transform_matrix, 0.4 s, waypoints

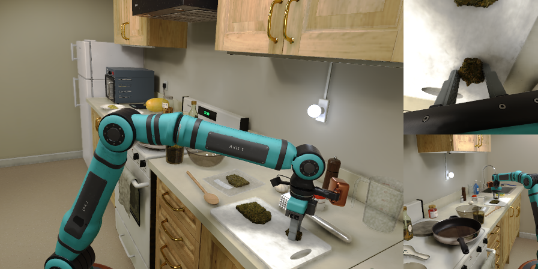R 466 -662 939, 0 0 -100, 98 21 0, 41. Camera -278 -956 1442, 70 65 -28, 69 -72 6
matrix: -0.211 0.977 0.000 0.466 0.977 0.211 0.004 -0.662 0.004 0.001 -1.000 0.939; gripper: 0.041

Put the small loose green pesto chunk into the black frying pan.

matrix: -0.211 0.977 0.000 0.468 0.977 0.211 0.004 -0.654 0.004 0.001 -1.000 0.980; gripper: 0.039
